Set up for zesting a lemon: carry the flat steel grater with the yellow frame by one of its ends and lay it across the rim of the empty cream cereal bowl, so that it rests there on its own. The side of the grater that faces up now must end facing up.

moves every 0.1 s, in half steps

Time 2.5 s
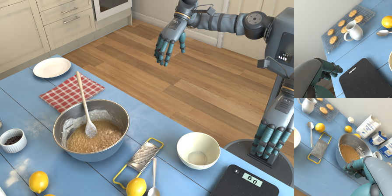C538 R520625469500600500434500425096t515488623i521606624m504606625r487607622l472604602e547618539 L579638378500600500566500575096t515512623i521394624m504394625r487393622l472396602e654619382

R504500502 L504500502
Rm500498500
Ri498500500m500481499r500489501l500498501
R503498499i496500500m500456485r500458494l502476507 L503498499
Ri495500500m502446462r502437467l506446496
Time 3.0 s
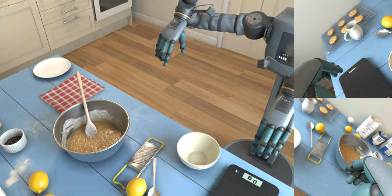C538 R520625469500600500434500425085t515488623i518605624m504570616r487574619l473587608e547618539 L579638378500600500566500575096t515512623i521394624m504394625r487393622l472396602e654619382

Rm502461457r503451448l507440468
Ri498500500m502484471l505464455
Rl501491466
Rm500499494l500501485
Rm500500495r500501495
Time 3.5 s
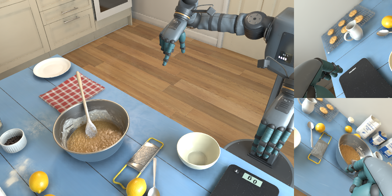C538 R520625469500600500434500425072t515488623i515605624m506543577r490539570l479539562e547618538 L579638378500600500566500575096t515512623i521394624m504394625r487393622l472396602e654619382

R504498502l500500497
Re493512486 Le496504500
Re489524477 L504498502e493508501
Re486530469 Le490512502
Re485530466 Le489514504
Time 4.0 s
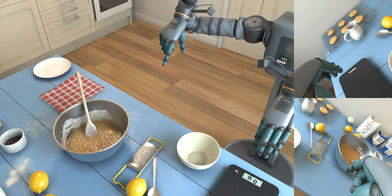C538 R520625469500600500434500425072t515488623i515606624m506544574r490540566l478539559e545622535 L579638378500600500566500575096t515512623i521394624m504394625r487393622l472396602e654621382

Re486530465 Le489514504
Re486526467 Le489514504
Re490520473 L503498499e492512503
Re492516479 Le495510502
L502500501
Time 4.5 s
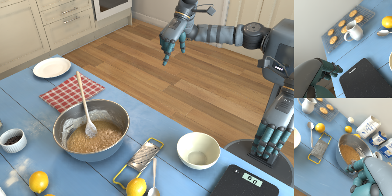C538 R521625469500600500434500425072t515488623i515606624m506544574r490540566l478539559e542628528 L579638378500600500566500575096t515512623i521394624m504394625r487393622l472396602e652624383

L504502502
hold
hold
hold
R494502484499512502500t500503501i500498501
R484504464499524502500t500508502i500492502e490490473
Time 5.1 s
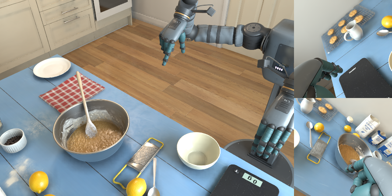C538 R520625468500600500431500427071t515488623i515605624m506544574r490540566l478539559e542628527 L579638378500600500566500575096t515512623i521394624m504394625r487393622l472396602e652624383

R476504447498528499500t500511501i500488501e488482464 L503500499
R469504439497530501500t500512500i500489500e488482455
R466506436499530502500t500509497i500493497
R466508436499530502500t500509492i500492489
R468512437497528503500t500512485i500488483
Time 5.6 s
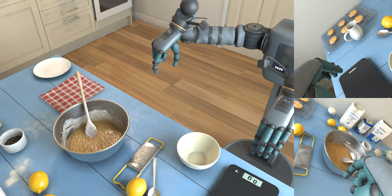C538 R510627452500600499414500449044t515506621i515586622m506544574r490540566l478539559e539624513 L579638378500600500566500575096t515512623i521394624m504394625r487393622l472396602e652624383

R468514437497528503500t501510486i501490486
R469518437497530501500t501510490i501490493e504488440
R470526440499530502500t501512495i501490498
R472536445498528504500t501514498i501489499
R475544449497528503500t501509500i501495500
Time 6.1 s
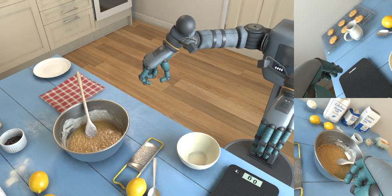C538 R501634435498600498403498474016t517525606i517568608m506544574r490540566l478539559e540623497 L579638378500600500566500575096t515512623i521394624m504394625r487393622l472396602e652624383

R480554458497528501500i501495500
R485562466499528502500t500502500
R488568474498530504500t500498500
R491570481497530503500t500501500
R495572487497528501500t500500499i500497499
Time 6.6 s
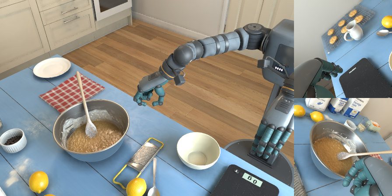C538 R496651426496600497400496502009t517529607i518563608m506543574r490540566l478539559e542630487 L579638378500600500566500575096t515512623i521394624m504394625r487393622l472396602e652624383

R496574489497528501500t500501500i499500500
R499574493497528501500
R500574496499528502500i500501500
R501574498499528502500e514522469
R501574498497528501500
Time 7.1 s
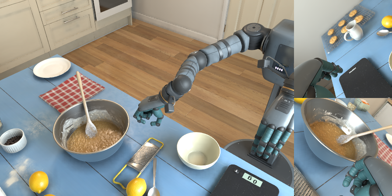C538 R495672423495600496404496529008t517530607i518563607m506543574r490540566l478539559e546638481 L579638377500600500566500575096t515512623i521394624m504394625r487393622l472396602e652624383

R501572498497530501500
R503570499497530501500
R504558500499528502500
R504542502500526500500
R504522502500516500500
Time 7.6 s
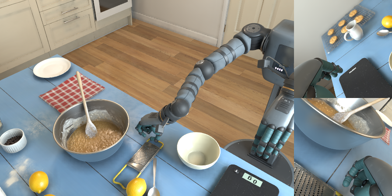C538 R494689423493600497416496554008t517530607i518563607m506543574r490540566l478539559e552642471 L579638377500600500566500575096t515512623i521394624m504394625r487393622l472396602e652624383

hold
hold
hold
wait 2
R505498504
R506496507
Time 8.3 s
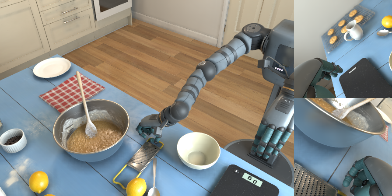C538 R494690423493600497417496556008t517530607i518563607m506543574r490540566l478539559e553642470 L579638377500600500566500575096t515512623i521394624m504394625r487393622l472396602e652624383

hold
R505498504
hold
hold
R505500504
R504502506497502501500
